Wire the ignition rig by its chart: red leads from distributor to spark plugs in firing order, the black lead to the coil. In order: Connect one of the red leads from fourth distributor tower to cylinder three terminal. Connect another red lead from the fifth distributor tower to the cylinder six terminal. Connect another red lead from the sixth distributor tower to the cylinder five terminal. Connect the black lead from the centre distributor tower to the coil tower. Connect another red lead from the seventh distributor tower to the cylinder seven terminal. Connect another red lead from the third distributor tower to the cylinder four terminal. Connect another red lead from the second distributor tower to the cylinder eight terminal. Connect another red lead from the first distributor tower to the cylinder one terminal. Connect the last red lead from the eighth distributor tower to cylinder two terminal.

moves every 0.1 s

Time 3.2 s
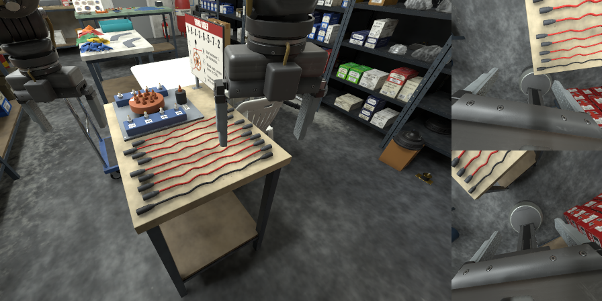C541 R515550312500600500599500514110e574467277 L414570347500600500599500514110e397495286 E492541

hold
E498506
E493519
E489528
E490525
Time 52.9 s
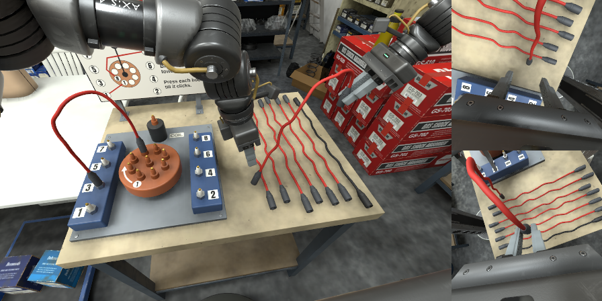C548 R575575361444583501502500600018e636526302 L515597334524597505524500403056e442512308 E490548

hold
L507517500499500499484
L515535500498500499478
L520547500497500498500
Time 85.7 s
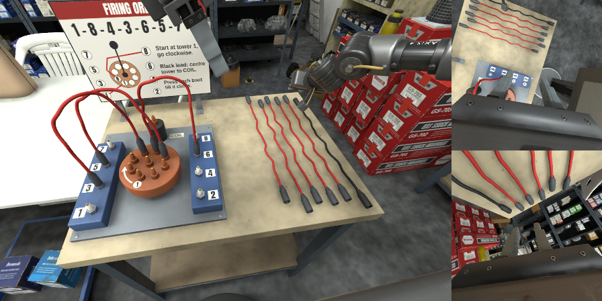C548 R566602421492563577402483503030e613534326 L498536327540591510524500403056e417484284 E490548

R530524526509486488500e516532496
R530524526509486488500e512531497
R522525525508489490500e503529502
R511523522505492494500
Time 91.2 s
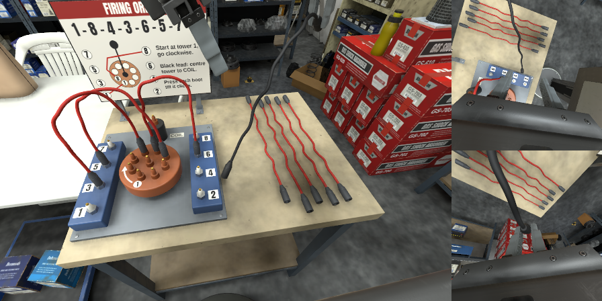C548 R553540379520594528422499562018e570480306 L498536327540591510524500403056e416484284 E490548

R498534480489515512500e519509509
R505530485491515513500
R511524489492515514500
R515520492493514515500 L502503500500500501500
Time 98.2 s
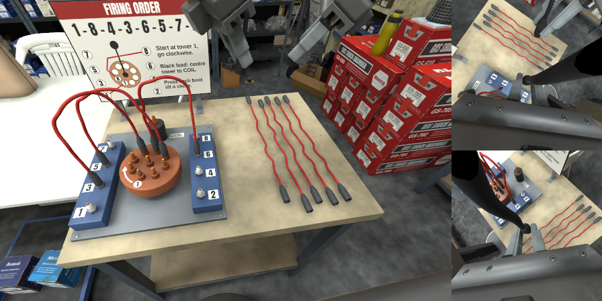C548 R531543351449584518535501594018e620503305 L507540342542588521548498412018e426490293 E490548

R442495480500505500500 L455493528502497498500e470501495
R442498479500504500500 L454498528502497499500
R442499479500503500500e459480511 L455499527502497499500
R443499478500503500500 L456500527502497499500
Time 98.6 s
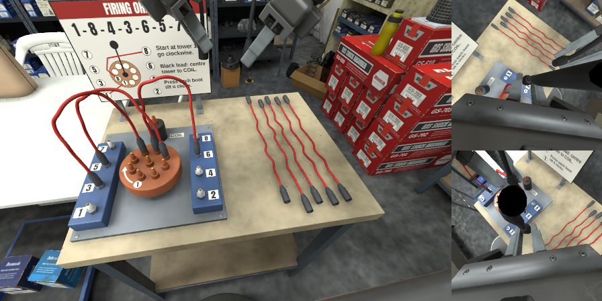C548 R508542343450584521540501592018e605496310 L489539353543587525552499414018e415491291 E490548

R443499478500504500500 L457500526501497499500
R443500479500504500500 L457500526501497499500
R443500480500503500500e446484504 L457500527502497499500
R442500479500503501500e444484500 L457500527502497499500
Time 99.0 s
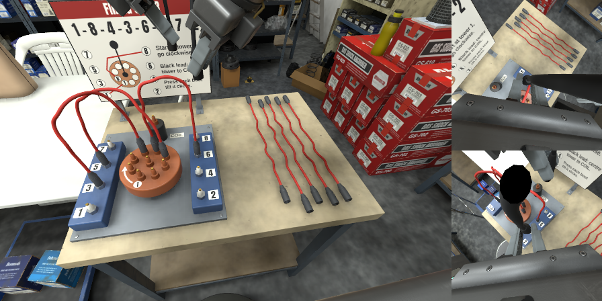C548 R486542334452584524545501589018e585489313 L472539363544585528555500416018e407494291 E490548

R442500478500503501500e442485497 L456500527502497499500
R443501479500504500500e441489495 L456501527502497499500
R444503479500503500500e440492493 L454504528502497499500
R447514481500503500500e443499495 L455515528502497499500
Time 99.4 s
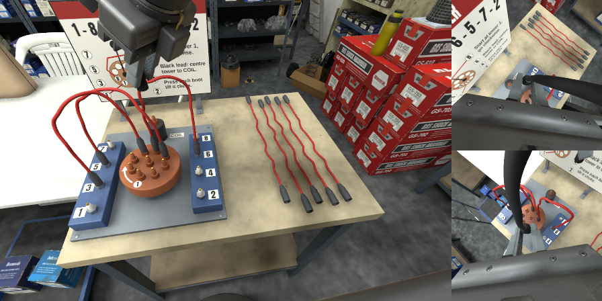C548 R463543326453584526549501587018e561484311 L454541374544584532558500418018e404497291 E490548

R454527483500503500500e448506499 L458527526502497499500
R469543489e461515507 L471543518
R482552494 L483553511
R494555498500500501500 L495560505500499500500
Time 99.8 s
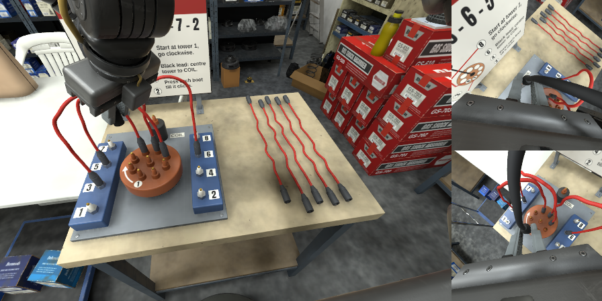C548 R452560322454584527551501586018e545488313 L443558381544583534559501420018e397506295 E490548

R499554502 L500560502e479532507
R500552511 L501557500e482530505
R498550520 L500551499e486527505
R496544531 L500543499e490524505
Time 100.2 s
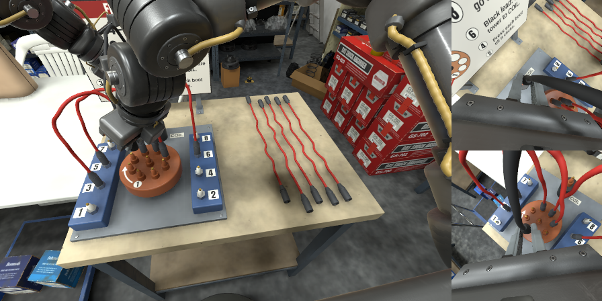C548 R451581327453584527551501586018e540501322 L443580381544583534560501420018e389518297 E490548

R495538535 L500537500
R497535527 L501535499
R499532515e495522510 L501532500
R500521504 L500521499
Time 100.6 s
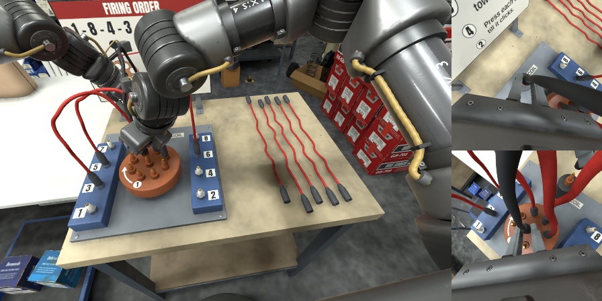C548 R449594336453584527551501586018e538512328 L443593381544583534560501420018e387526299 E490548

hold
R500500499 L500500499
hold
hold
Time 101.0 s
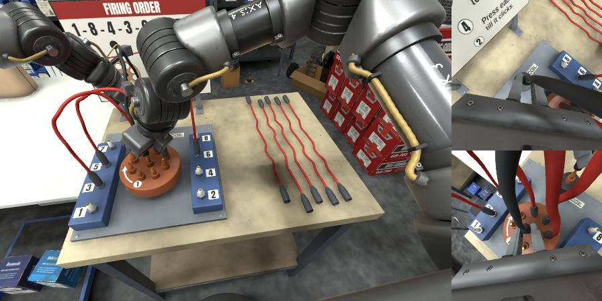C548 R449595336453584527551501586018e538513329 L443594381544583534560501420018e386528300 E490548

hold
R500501501 L499502500
R500504501 L499504500
R500509501 L500509500
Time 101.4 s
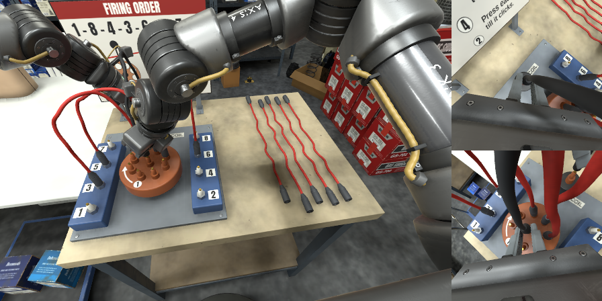C548 R449596337453584527551501586018e538514329 L443595381544583534560501420018e386528300 E490548

R500513500 L500513500
R500516500 L500516500
R500518500 L500517500
R500518500 L500519500
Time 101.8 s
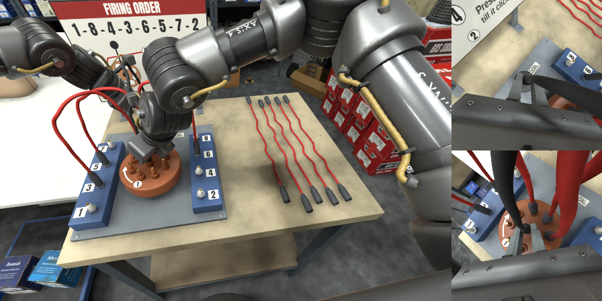C548 R449602337453584527552501586018e537518331 L443601381545583534560501420018e386532301 E490548

R500519500 L500521500
R500517500 L500518500
hold
hold
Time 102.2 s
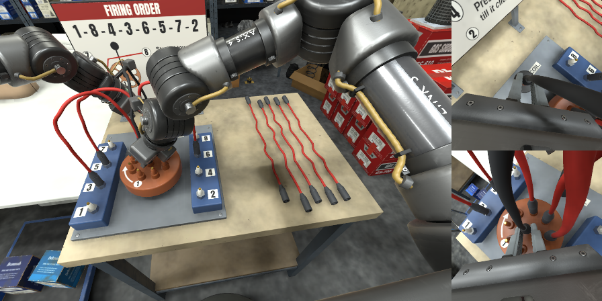C547 R449603338452583529552501585018e536520333 L443603382545582536560502420018e384534301 E490548

hold
hold
R500507501 L500507500
R500501501498500497510 L500501500498500501510
R500500501498500497507 L500500500498500501507
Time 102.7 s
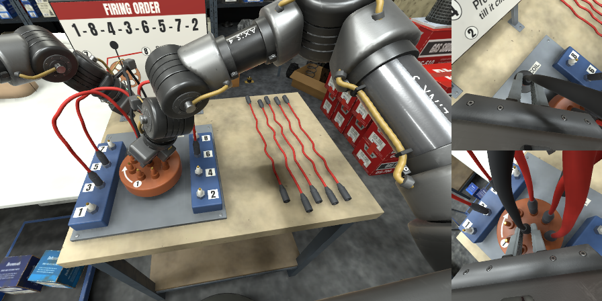C548 R449603337452583528552501586018e536520332 L443602381545582535560502420018e385534300 E490548

hold
L500499500
R503496498e501493498 L499497499e500494499
R511480493e511480495 L494488495
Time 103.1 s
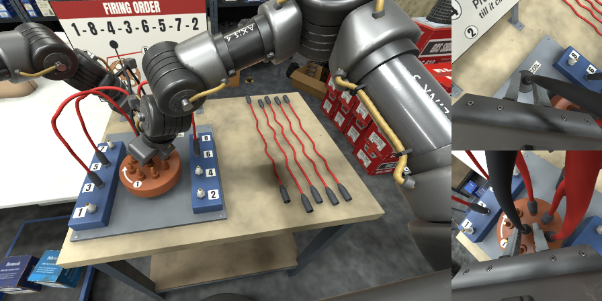C548 R449603337454584527552501585025e536519331 L443602381544583534560501420025e386533300 E490548

R520462485e521467491 L488477490
R520453474e520461486 L486469488
R515453466e513460481 L487467488
R508452467e509461478 L492466492
